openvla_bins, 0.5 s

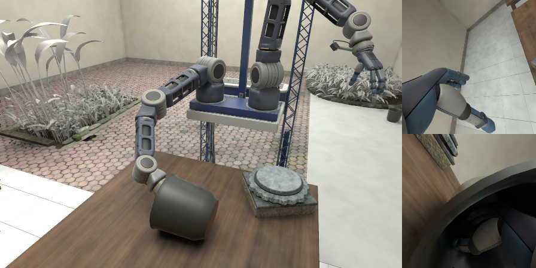R -40 273 821, 27 96 6, 84 -20 -51, 32, tips 12 15 104, 17 61 105, 3 59 105, -11 56 102. L 556 -162 889, -1 90 44, -28 -42 86, 81, tips 13 10 103, 18 -89 104, 3 -89 105, -11 -90 102. Camera 639, 1 -90 -44

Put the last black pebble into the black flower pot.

126 124 126 129 128 128 139 128 110 131 128 141 130 128 137 129 128 138 129 128 128 128 128 128 128 255 128 128 128 128 128 128 128 128 128 128 128 128
